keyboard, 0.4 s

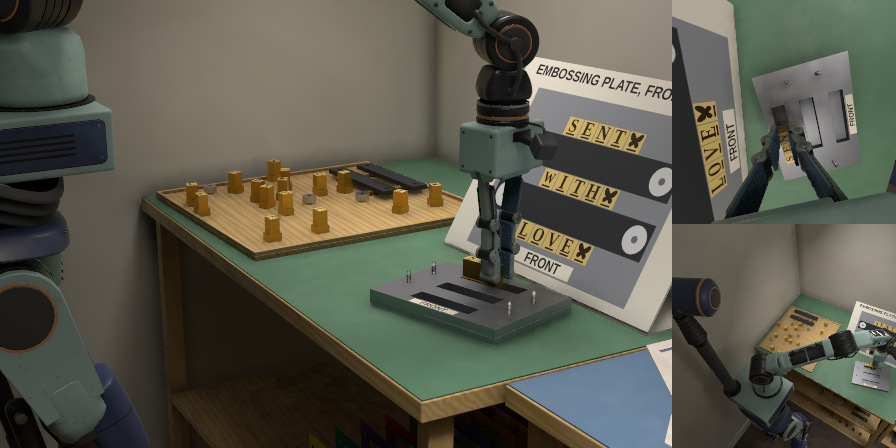R 197 450 1339, -1 100 0, -72 0 -69, 15. Base. Camera 498, 0 28 96, 100 2 0

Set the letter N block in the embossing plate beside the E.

> f1 z15
